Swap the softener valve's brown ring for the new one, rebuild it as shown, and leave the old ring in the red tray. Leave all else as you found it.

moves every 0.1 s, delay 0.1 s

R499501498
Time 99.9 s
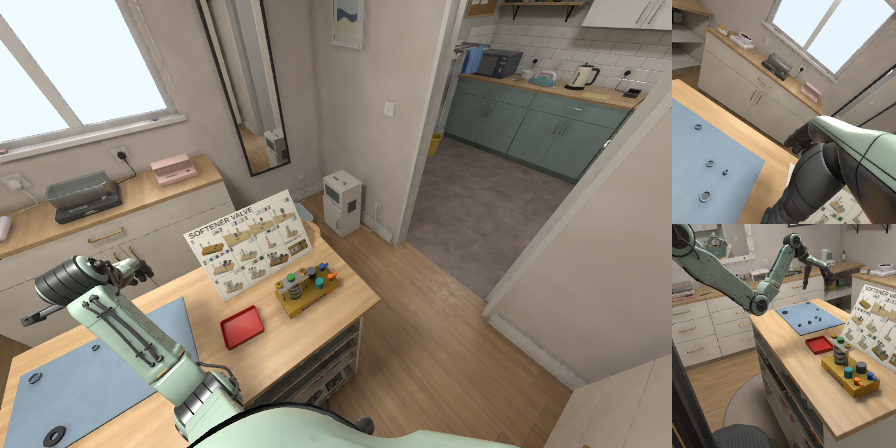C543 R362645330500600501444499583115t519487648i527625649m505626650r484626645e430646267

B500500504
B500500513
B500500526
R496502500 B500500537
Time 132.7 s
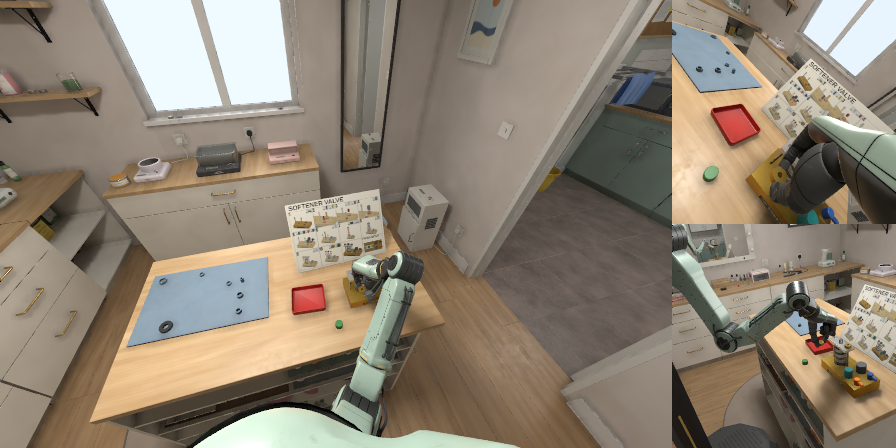C542 R523676363500600500449500586010t520535648i521575650m508554577r486551568e508663279

R510522482499518499500
R509524483499518499500t501512497
R508524484500518500500
R508525486500518500500
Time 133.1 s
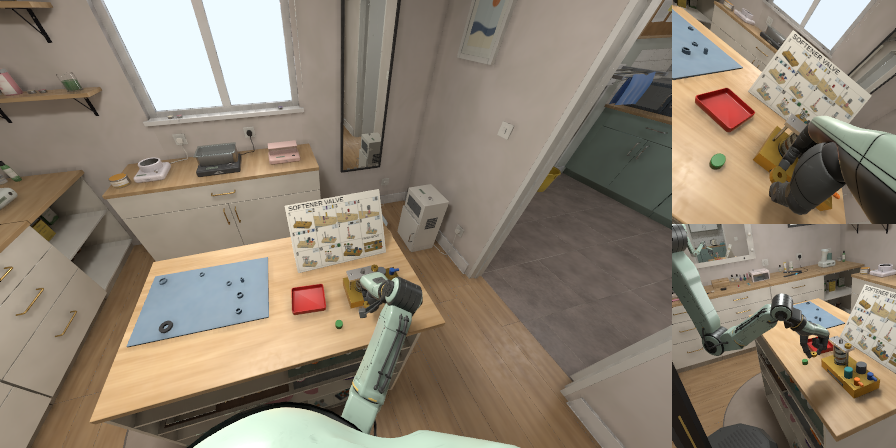C542 R528686355500600500474500597011t520535649i521575650m508554576r486551567e502668265

R507527487500518499500
R506528489500518499500
R504529492500518499500
R503530494500517500500
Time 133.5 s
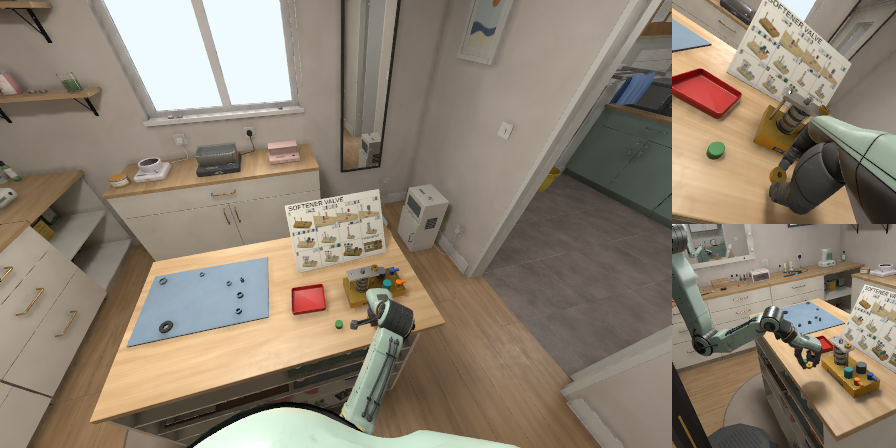C542 R531697349500600500502500600011t520535649i521575650m508554576r486551567e495670253

R502529497500515500500
R501524499500510499500
R499519501499505499500
R499512501
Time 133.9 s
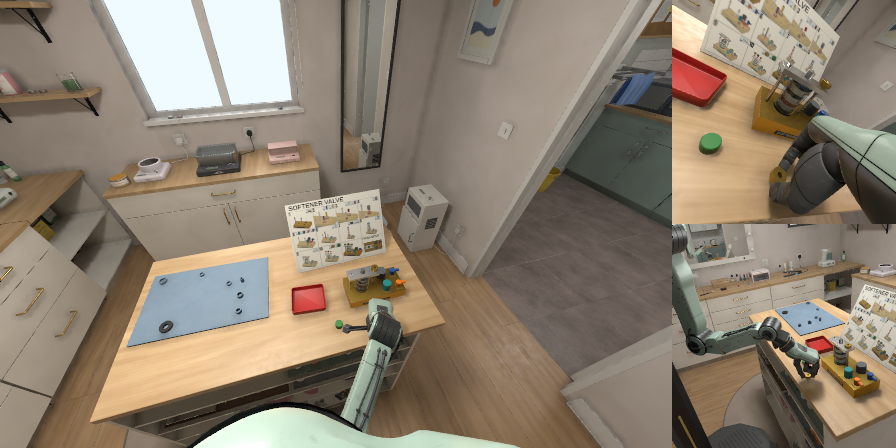C542 R532708348500600500521500598011t520535649i521575650m508554576r486551567e491671246

Rt500509498i501492498
Rt500507498i501494498
Rt500505499i501496499
R499502502t500504499
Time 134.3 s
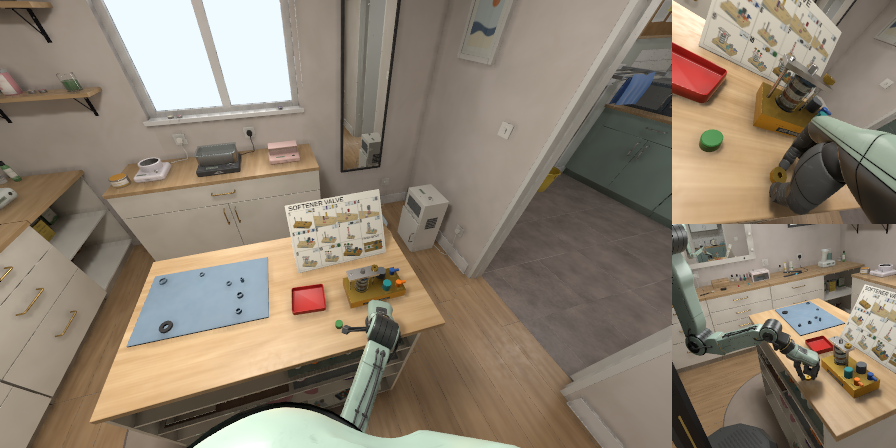C542 R532709347500600500522500598011t520535648i521576650m508554576r486551567e491671245

R499503502t500502500i500498500
Rt501500500i499500500
Rt500499500
R500501501i500501500
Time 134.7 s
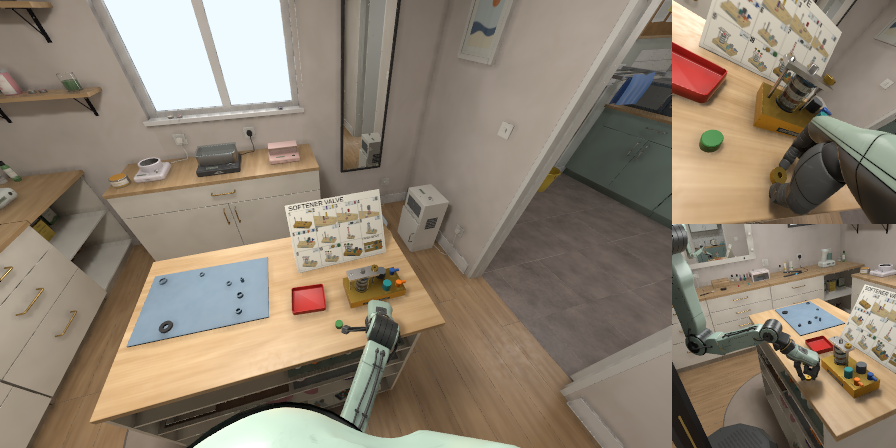C542 R532709348500600500522500598013t520534649i521577650m508554576r486551567e491671245

R500500501t500499500
R500498501t500498500i500502500
R499490502500499500500t500494500i499506500m500500502r500499503
R499479503500498500500t500491500i499510500m500498508r500499506
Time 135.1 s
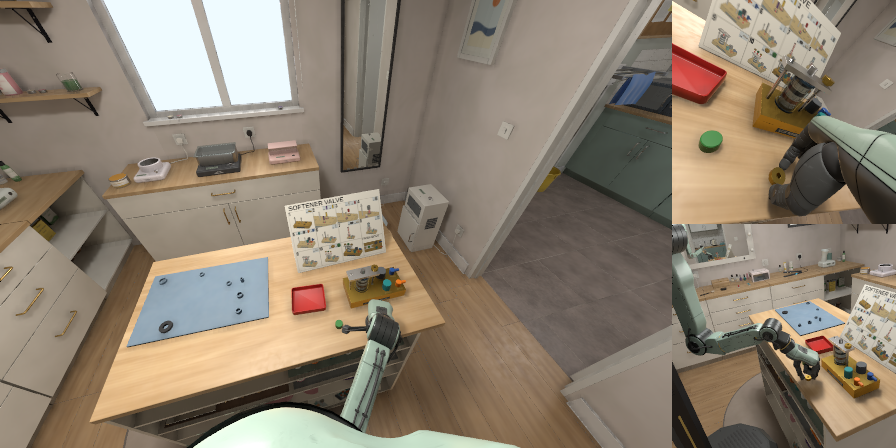C542 R532708347500600500521500598016t520532649i521578650m508554576r486551568e491671245

R500466508500494500500m500499505r500499506
R501456515500491500500i500505500m500499508r500499507
R502454523499489500500i500502500m500500507r500499506
R503456529499489501500r500499504
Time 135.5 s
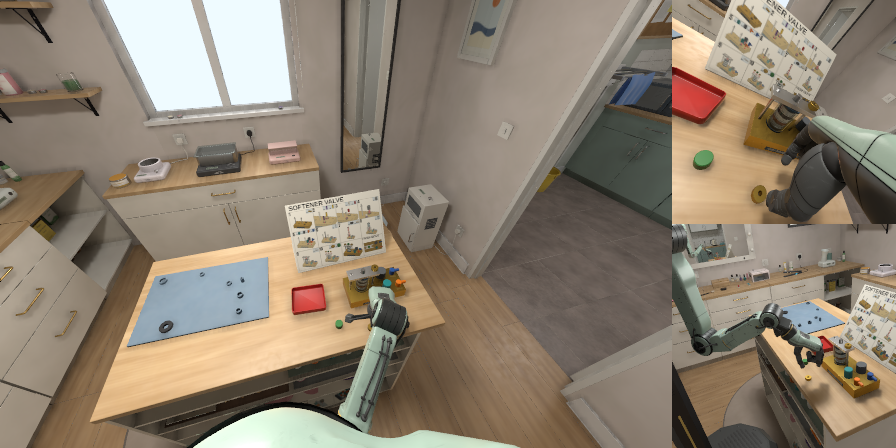C542 R532691352501600501511499599028t520524649i520588650m508552585r487549576e495670252

R504458534499488501500r500499502
R504461538499488500500m500500501
R504464542500489500500m500500501r500500501
R504469545500489501500
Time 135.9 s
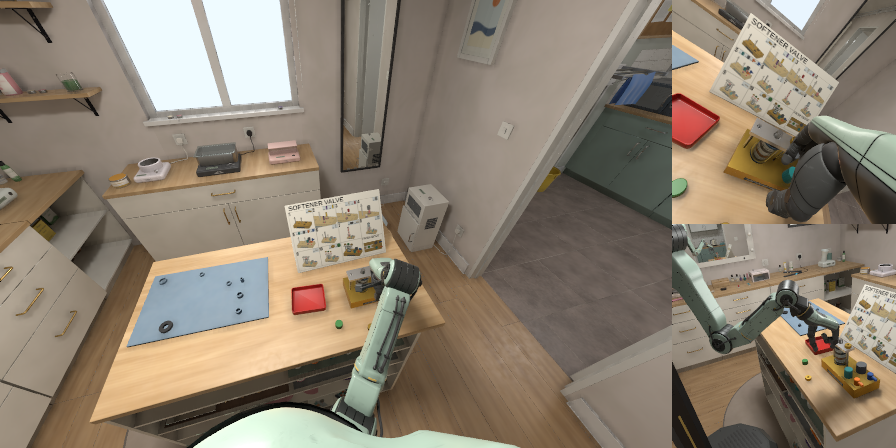C542 R533672367501600500493500600028t520523649i520589650m508553589r487548579e505666274

R504479546500489501500
R504490545500490500500
R503505533501493500500
R501516518501495500500
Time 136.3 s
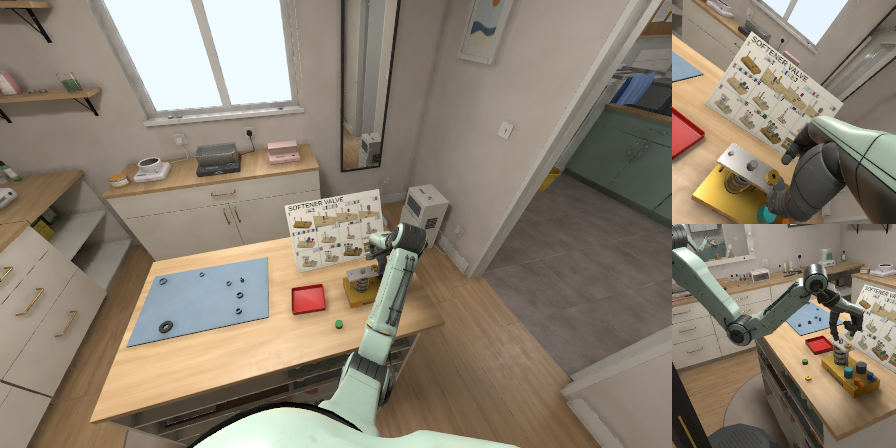C542 R535664385500600499477501597028t520523649i520589650m508553589r487549580e513655294

R500514507
R500506502
hold
hold
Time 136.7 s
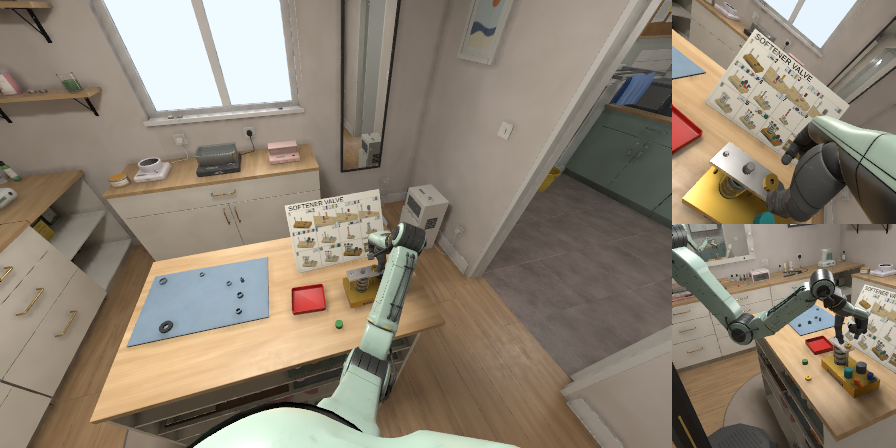C542 R535668388500600500474501597028t520523649i520589650m508553589r487549580e514654296

hold
R499509504
R498516506
R498518505
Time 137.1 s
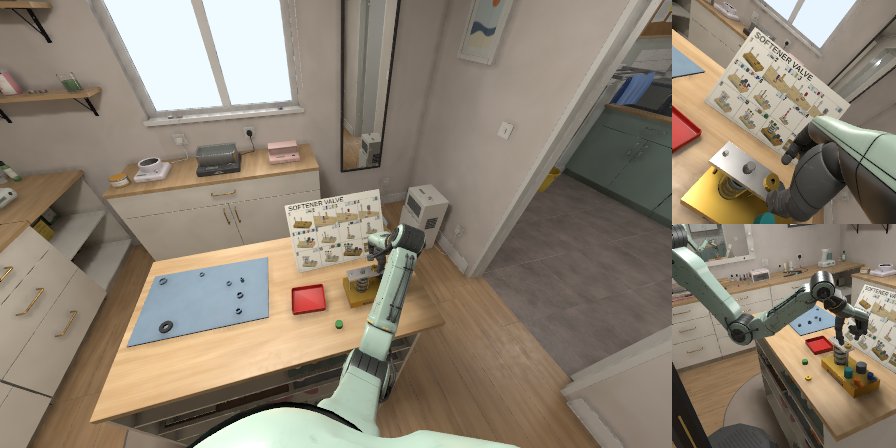C542 R535671389500600500475500597028t520523649i520589650m508553589r487549580e513654296

R499515504
R499509506
R498504507
R499502506
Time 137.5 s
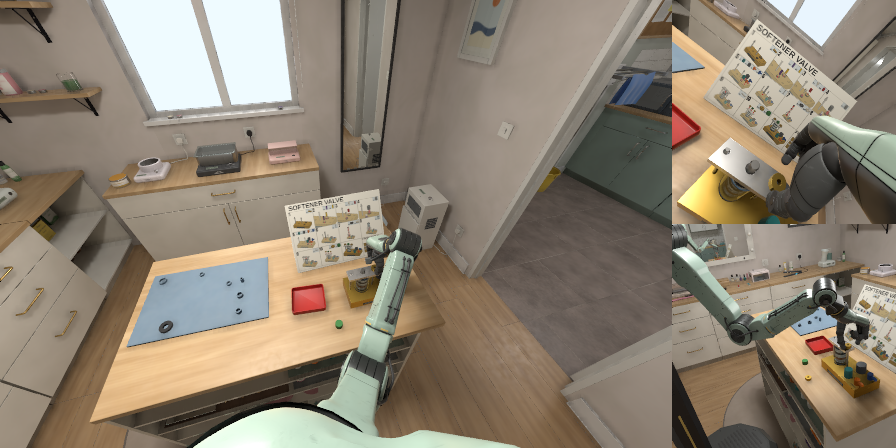C542 R534675390500600500475500597029t520522649i520589650m508553589r487549580e513655295

Rt500502500
Rt500504500
hold
Rt500506499
hold
Rt500506499
Rt500507499
R500502504t499507499
R505501509
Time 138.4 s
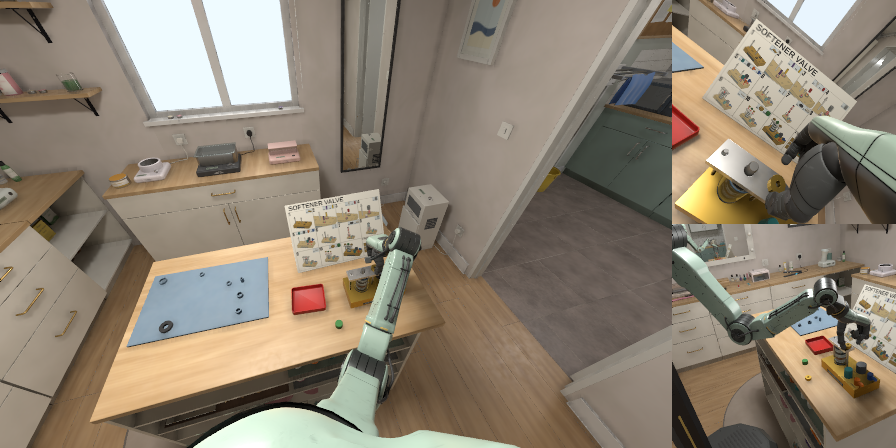C542 R534675391500600500475500597030t520521649i520589650m508553589r487549580e513655296

R509501516t499508499
R505501523
R495501526t501511499
R485502520t504511499
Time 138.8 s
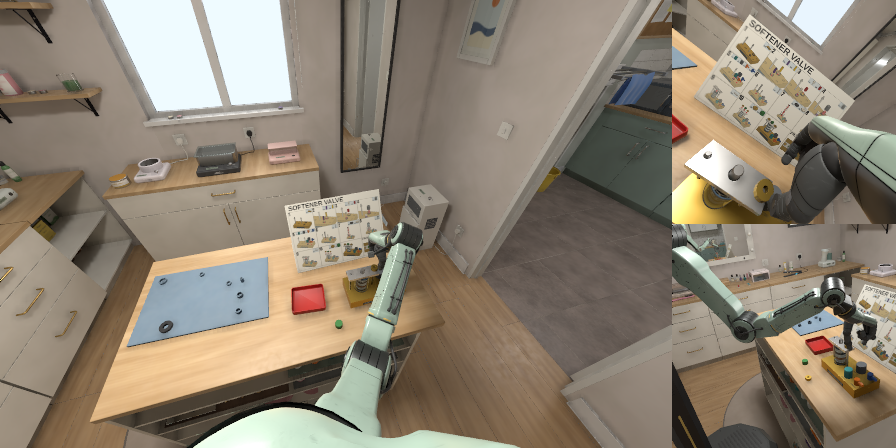C542 R536675397500600499474501597029t515522648i520589650m508553589r487549580e514652300

R478502509
R481501496501500500500t502499501
R487501486t501494501
R498502481t500493501
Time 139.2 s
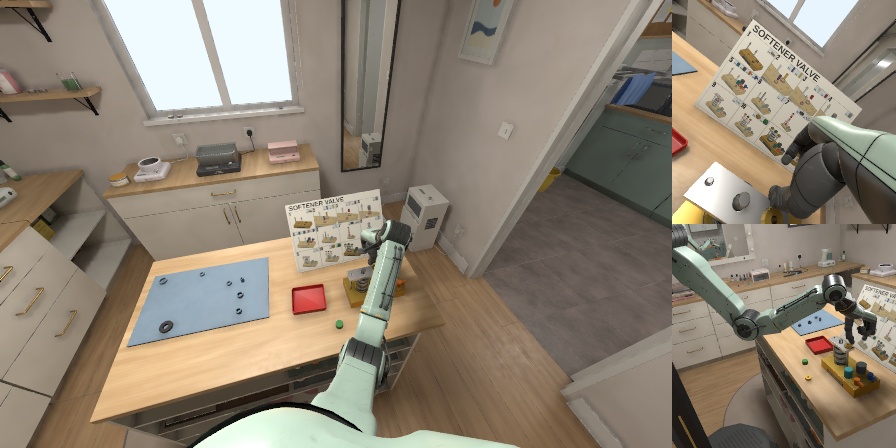C542 R529675398500600500474500597022t520529648i520589650m508553589r487549580e512652301

R508503481
R517503488t497492501
R521503496t494491501
R521502510t491494500
